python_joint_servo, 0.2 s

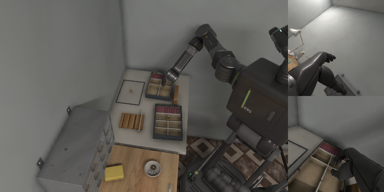R joints 89 125 -131 121 34 -86 159, 23 -627 59, 7 -21 -97, -76 -65 9, 16, tips 15 31 125, 24 62 126, 7 62 126, -10 40 64, -21 39 59. L joints 29 18 -10 121 38 -33 76, 509 95 480, 37 -92 15, -84 -40 -36, 96, tips 15 12 123, 21 -106 124, 4 -106 125, -13 -107 122, -28 -104 102. Torso joints 350. Camera 807 170 1075, -42 -55 -72, -79 61 0
right.servo_j([1.554, 2.174, -2.287, 2.104, 0.585, -1.497, 2.766])
right.gripper.move(0.016)
right.move_thumb(0.015, 0.031, 0.125)
right.move_index(0.024, 0.062, 0.126)
right.move_middle(0.007, 0.062, 0.126)
right.move_ring(-0.010, 0.040, 0.064)
right.move_little(-0.021, 0.039, 0.059)
left.servo_j([0.514, 0.308, -0.170, 2.111, 0.671, -0.580, 1.324])
left.gripper.move(0.096)
left.move_thumb(0.015, 0.012, 0.123)
left.move_index(0.021, -0.106, 0.124)
left.move_middle(0.004, -0.106, 0.125)
left.move_ring(-0.013, -0.107, 0.122)
left.move_little(-0.028, -0.104, 0.102)
torso.move(0.350)

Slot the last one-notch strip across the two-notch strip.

right.servo_j([1.504, 2.146, -2.236, 2.194, 0.521, -1.542, 2.730])
right.gripper.move(0.017)
right.move_thumb(0.015, 0.030, 0.125)
right.move_middle(0.007, 0.063, 0.125)
right.move_ring(-0.010, 0.040, 0.066)
right.move_little(-0.021, 0.039, 0.060)
left.servo_j([0.515, 0.308, -0.171, 2.109, 0.670, -0.580, 1.324])
